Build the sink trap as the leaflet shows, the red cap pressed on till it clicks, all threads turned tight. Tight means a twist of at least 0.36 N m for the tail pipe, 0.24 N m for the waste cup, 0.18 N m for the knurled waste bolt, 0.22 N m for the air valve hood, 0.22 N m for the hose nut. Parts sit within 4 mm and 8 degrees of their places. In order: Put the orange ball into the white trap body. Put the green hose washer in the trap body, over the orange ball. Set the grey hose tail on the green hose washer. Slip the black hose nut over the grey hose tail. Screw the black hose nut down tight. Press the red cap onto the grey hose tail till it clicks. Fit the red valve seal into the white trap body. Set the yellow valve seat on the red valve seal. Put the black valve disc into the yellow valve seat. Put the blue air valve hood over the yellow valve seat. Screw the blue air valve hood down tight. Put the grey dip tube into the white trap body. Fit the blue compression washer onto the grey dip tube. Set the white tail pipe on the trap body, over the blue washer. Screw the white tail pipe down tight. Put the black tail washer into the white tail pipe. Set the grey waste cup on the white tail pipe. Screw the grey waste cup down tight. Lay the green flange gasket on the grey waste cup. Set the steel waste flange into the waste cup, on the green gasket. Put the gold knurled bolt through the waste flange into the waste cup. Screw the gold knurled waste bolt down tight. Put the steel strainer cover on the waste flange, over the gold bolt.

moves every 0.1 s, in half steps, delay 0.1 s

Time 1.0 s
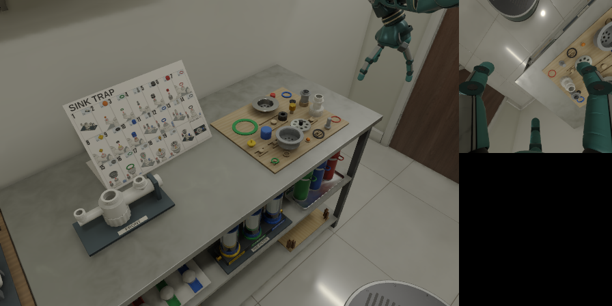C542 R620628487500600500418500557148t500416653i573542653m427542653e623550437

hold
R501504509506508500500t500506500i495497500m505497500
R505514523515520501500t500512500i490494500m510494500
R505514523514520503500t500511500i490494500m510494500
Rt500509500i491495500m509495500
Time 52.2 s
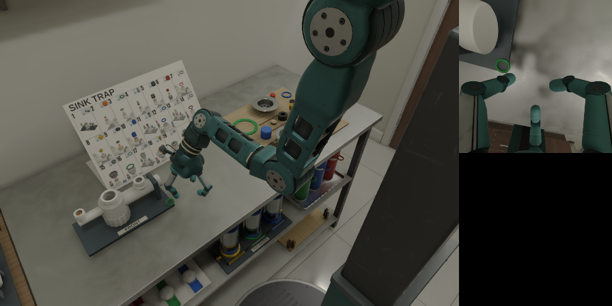C542 R465684411500600500590500544056t500455651i528516639m472516638e529625373

R484502492t500512487i498499499m503498499
R482502492t500511491i498499500m503498500
R482502492500498500500t500509495
R482502492t500505499i499500500m501500500
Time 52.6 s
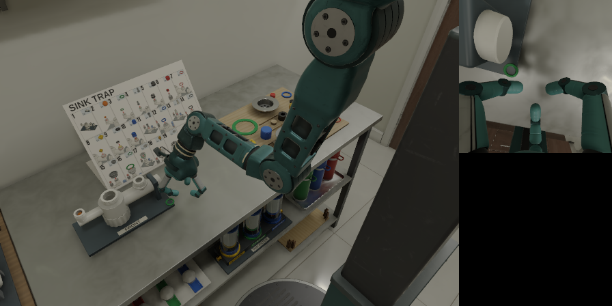C542 R462685409500600500589500545038t500471637i523513637m477513636e527624373

R482500492t500499502i493496496m506496496
R482500492499498502500t500494501i499500500m501500500
R484502492t500501500
R485504493500498500500t500504499
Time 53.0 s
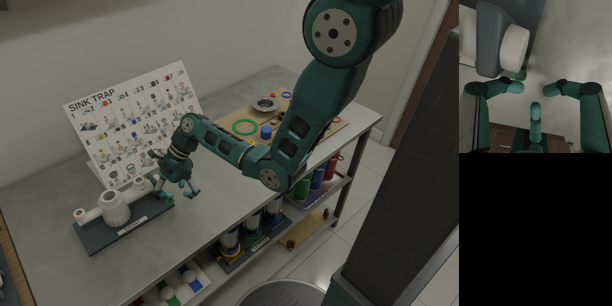C542 R458685407500600500589500546034t500470638i520511635m480511635e525624374

R484502492
R483502494
R485502495
R485502493500498500500
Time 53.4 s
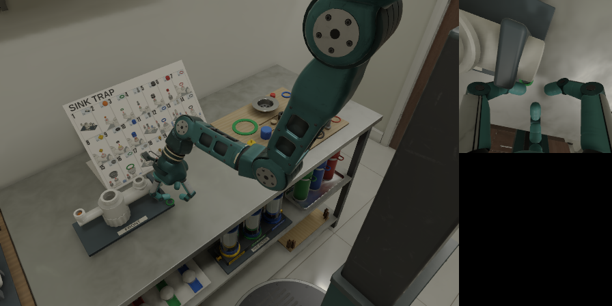C542 R454686406500600500588500547033t500475637i521512636m479512636e523623375

R487502494
R489502494
R489502496
R489502496
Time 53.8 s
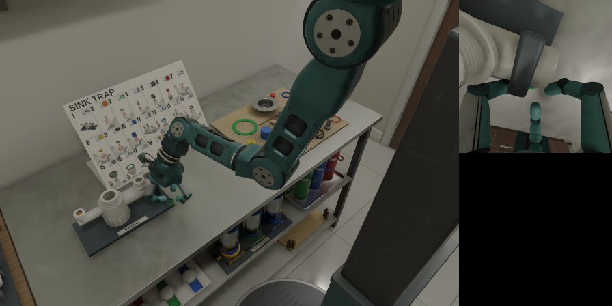C542 R452686405500600500588500548033t500475637i521512636m479512636e521623375

R491502497500498500500
R493502496
R495500496
hold
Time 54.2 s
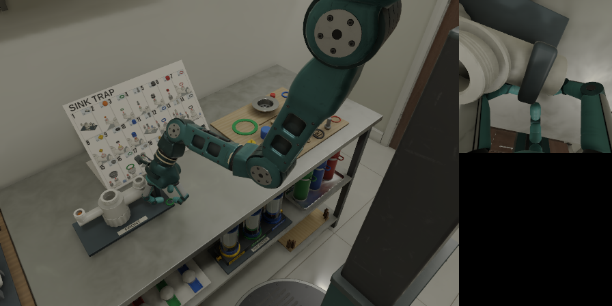C542 R450687404500600500587500549033t500475637i521512636m479512636e519622375

hold
R500500500
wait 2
R512504502499506502500
R524510504499512502500
R524516504500510500500
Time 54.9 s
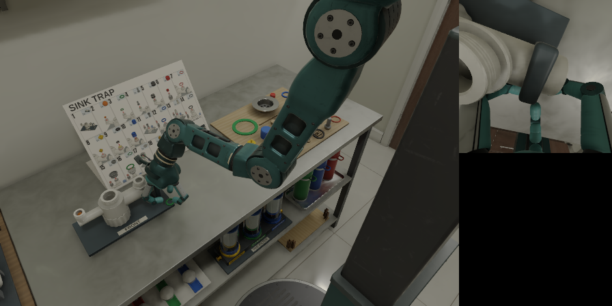C542 R450687404500600500588500547033t500475637i521512636m479512636e520623375

R513516504502506501500
R506510502
R502504501
hold
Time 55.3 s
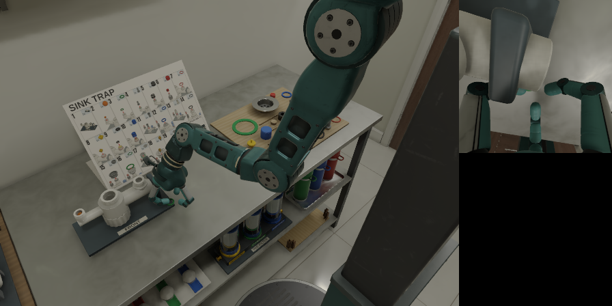C542 R454690405499600500591501542033t500475637i521512636m479512636e523624374

hold
hold
R502486501500494500500
R501472503501488498500
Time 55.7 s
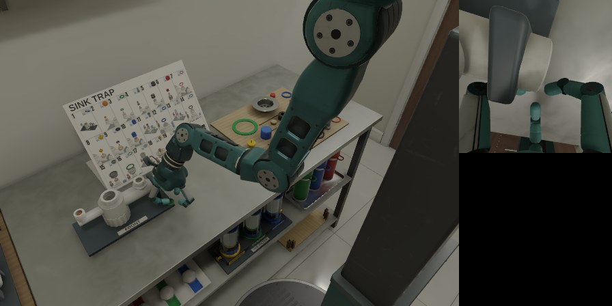C542 R454689405499600500590501543033t500475637i521512636m479512636e523624374

R494470504501484498500
R487476506498480499500
R481488506498480499500
R479502506501482498500
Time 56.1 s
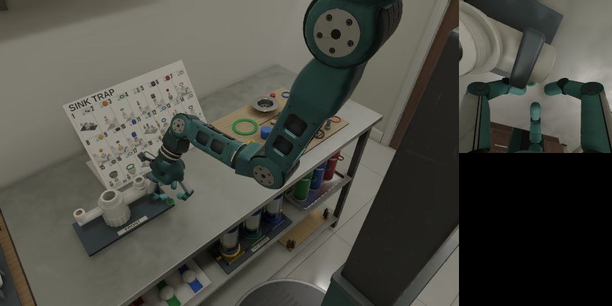C542 R452684406500600500584500554033t500475637i521512636m479512636e521623375

R487512502501488498500
R493516502
R498512499
hold
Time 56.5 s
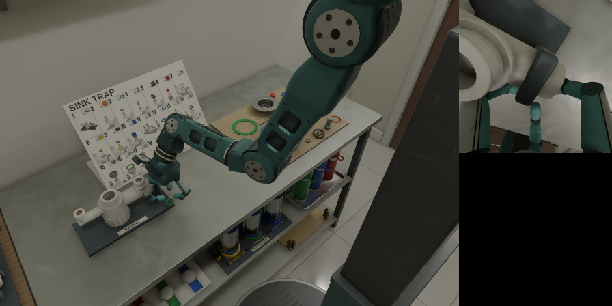C542 R450686406501600500580499560033t500475637i521512636m479512636e517621378

hold
hold
hold
R507482498
R513464494499504502500
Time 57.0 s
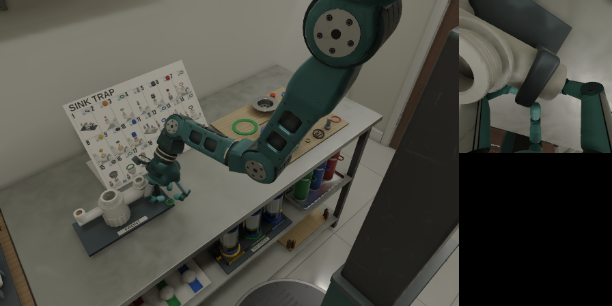C542 R450686406501600500580499560033t500475637i521512636m479512636e517621378

R520454486499508502500
R523458476500510500500
R513490475500508500500
R500526481500508500500
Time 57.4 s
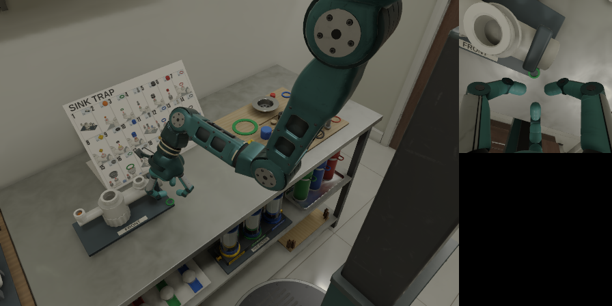C542 R454677402499600500583500555033t500475637i521512636m479512636e522623374

R489540501498510499500
R483534518498510499500
R485524520500508500500
R492518512
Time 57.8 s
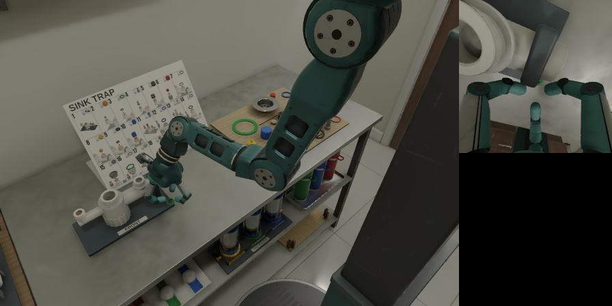C542 R452685403500600499587500550033t500475637i521512636m479512636e522623374

R498510506
hold
hold
hold
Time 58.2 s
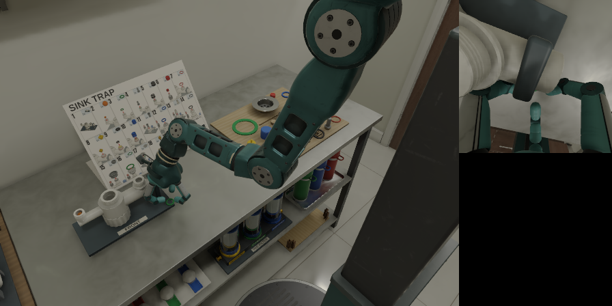C542 R451687404500600500587500549033t500475637i521512636m479512636e520623375

hold
R503490480500498500500
R506482458500494500500
R500484439500494500500
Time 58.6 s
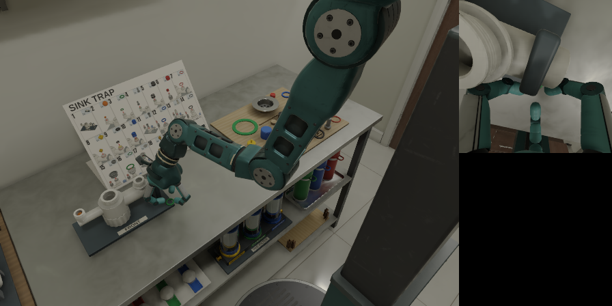C542 R451685402500600500587500550033t500475637i521512636m479512636e521623374

R489494431500494500500
R475512443500494500500
R466526463500496500500
R470528482500498500500
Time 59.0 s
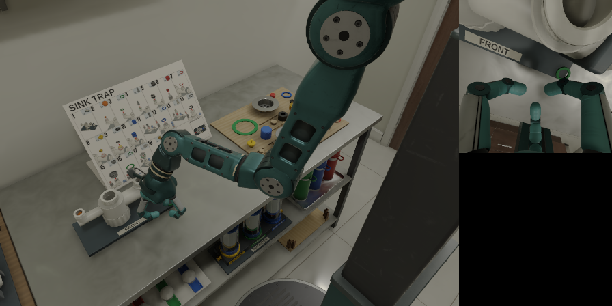C542 R448686389500600500584500554033t500475637i521512636m479512636e523624370

R484522492500498500500
R492510497
hold
hold
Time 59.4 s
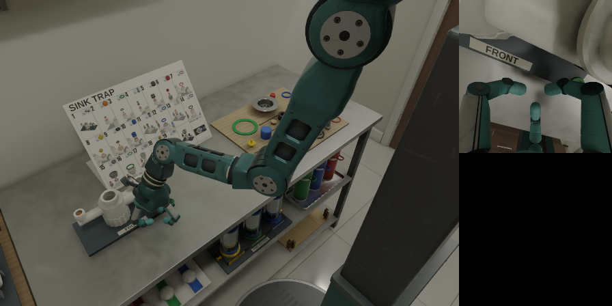C542 R445690387500600500584500554033t500475637i521512636m479512636e519623370

hold
hold
R513488511500502500500
R528474522500504500500
R533468541498506499500
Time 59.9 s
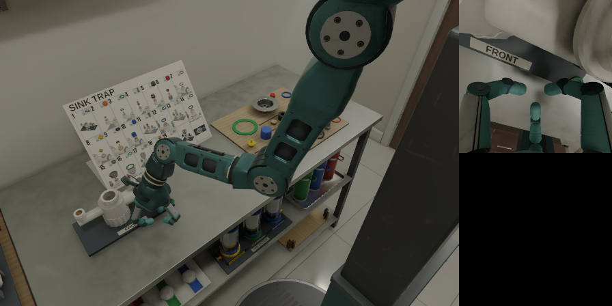C542 R445689388500600500584500554033t500475637i521512636m479512636e520623370

R528472556498506499500
R513490561500506500500
R499508554
R492518537501504498500
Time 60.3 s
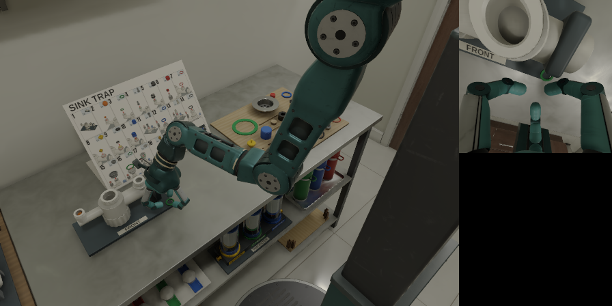C542 R451683399500600500586501550033t500475637i521512636m479512636e522624373

R494518519
R497510508
hold
hold
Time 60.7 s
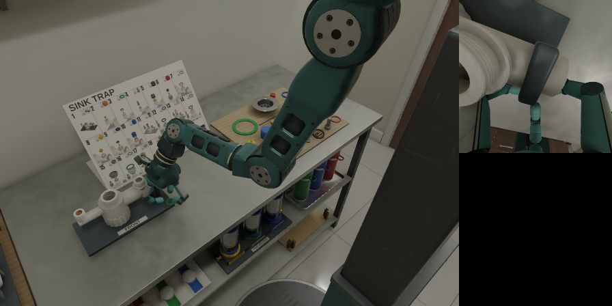C542 R450687404501600500587500549033t500475637i521512636m479512636e519622376

hold
hold
R498508499
R499514497
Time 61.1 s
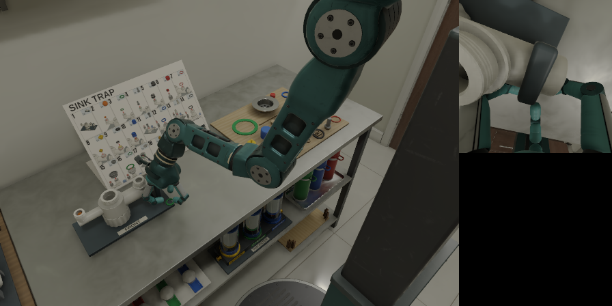C542 R450687404500600500587500549033t500475637i521512636m479512636e519622376

R499516497499502502500
R498516499
R500516500500500500500
R499514502
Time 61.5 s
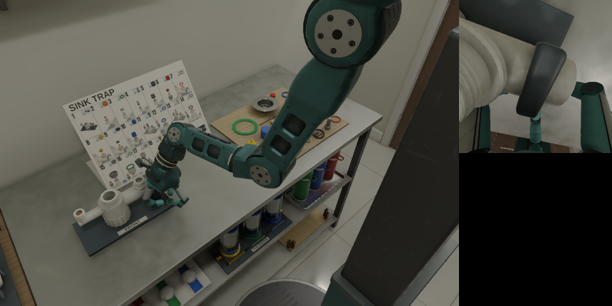C542 R450690404500600499588500548033t500475637i521512636m479512636e519622376

R500510500
R500506500
R500504500
hold
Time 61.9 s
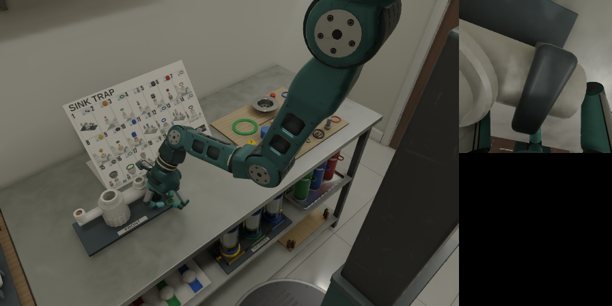C542 R449692404500600500588500548033t500475636i521512636m479512636e519622376

hold
Rt500502500i498499500m502499500
Rt500505500i496498500m504498500
hold
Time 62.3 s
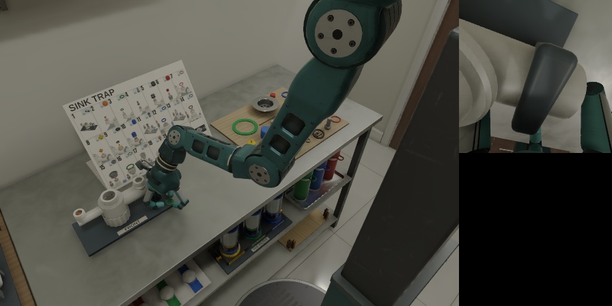C542 R449692404500600500588500548032t500475636i521512636m479512636e519622376

Rt500504500i496498500m504498500
Rt500503500i496498500m504498500
Rt500503501i496498501m499500500
Rt500499500i499499500m502499499
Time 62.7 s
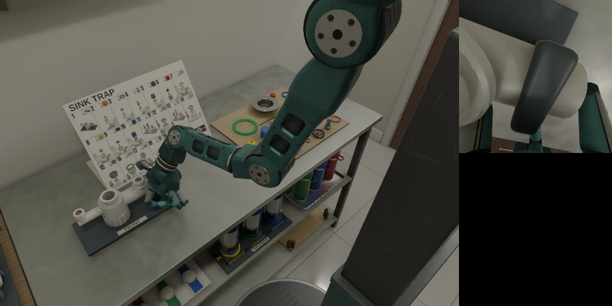C542 R449692404500600500588500548023t500481636i517510636m483510637e519622376

Rt500501498i497498497m505497496
Rm505497497
Rm503498498
R500500500
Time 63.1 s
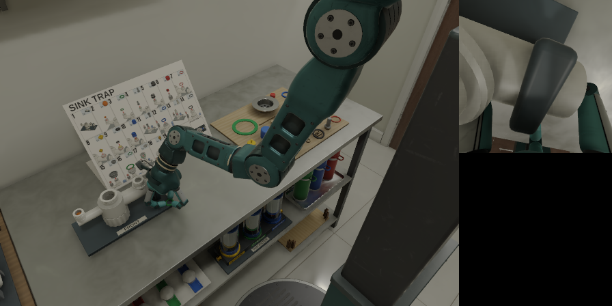C542 R449692404500600500588500548022t500480635i516509636m484509636e519622376

hold
hold
R500494500
R501486498
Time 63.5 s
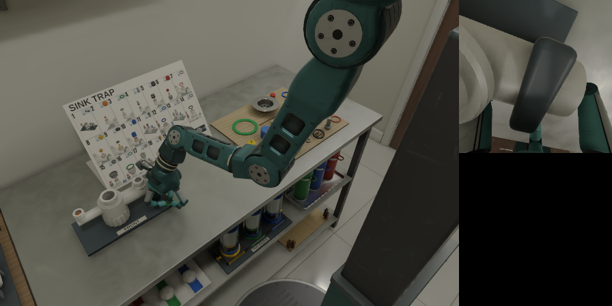C542 R449692404500600500588500548021t500480635i516509635m484509635e519622376

R501480498502500501500
R503478499i498498499
R503474497i498498499m502498499
R503466492i498498499m502498499
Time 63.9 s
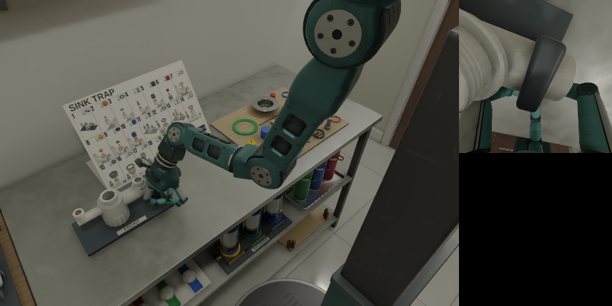C542 R450688404500600500588500548021t500480635i516509635m484509635e520623375

R503456486i498498499m502498499
R503446480i498498499m502498499
R500440468i498497499m502498499
R495440458i498497498m502498499
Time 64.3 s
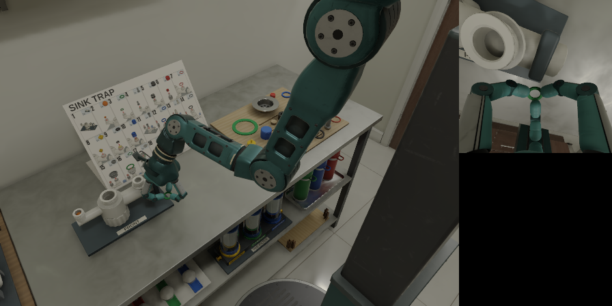C542 R450679401499600501588500548021t500480635i516509635m484509636e522623373

R483444450498502499500i498497498m502498499
R471450448498504499500i499498498m501498499
R457460447500508500500i499498499m501499499
R448470449500510500500t500501500i499498500m500499500
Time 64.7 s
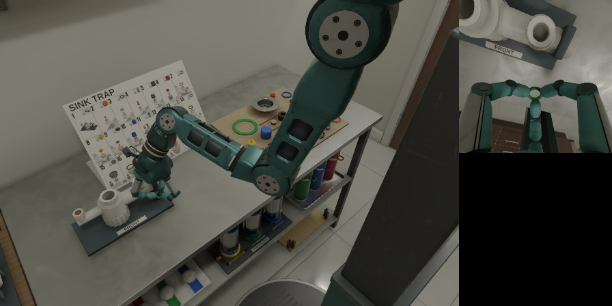C542 R447667391500600500588500547021t500480635i516509635m484509636e521623371

R441480450498510499500i499498500m500499500
R434484457500512500500t500502499i498497499m501498499
R431488462500514500500t500502499i499498499m501498500
R427492467500514500500i499498499m501498500
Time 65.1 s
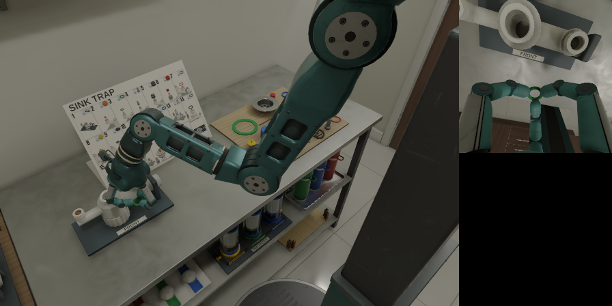C542 R435662380500600500592500540021t500481636i516509636m484509636e512621369

R424496476499512502500i499498499m501498500
R420498486499512502500i499498499m501498499
R422500495499514502500i498497499m501498499
R422500499500512500500t500503499i498497498m502497498
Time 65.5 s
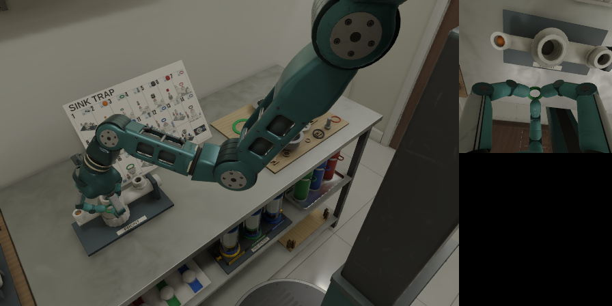C542 R418661375500600500595500531021t500481636i516509636m484509637e499615369

R429504505500510500500i497496498m502497498
R437508511501508503500i497496497m503497498
R452514511t500503498i497496497m503497498
R465516509i497496497m503497498
